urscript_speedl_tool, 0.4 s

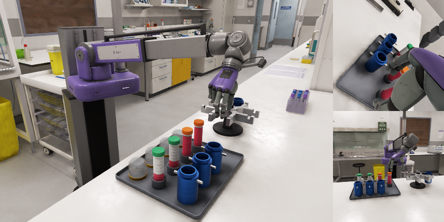R 191 293 734, -1 100 1, -57 1 -82, 60, tips 15 10 122, 23 85 123, 6 85 123, -9 32 78, -18 32 70. Base. Camera 454, 0 37 93, 100 0 0

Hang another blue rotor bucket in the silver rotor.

speedl(in_tool([0.039, 0.208, 0.051, 0.00, 0.00, 0.00]), a=5)
rq_move(89)
set_thumb([0.000, 0.000, 0.000])
set_index([0.000, 0.000, 0.000])
set_middle([0.000, 0.000, 0.000])
set_ring([0.000, 0.000, 0.000])
set_little([0.000, 0.000, 0.000])
set_base([0.000, 0.000, 0.000])
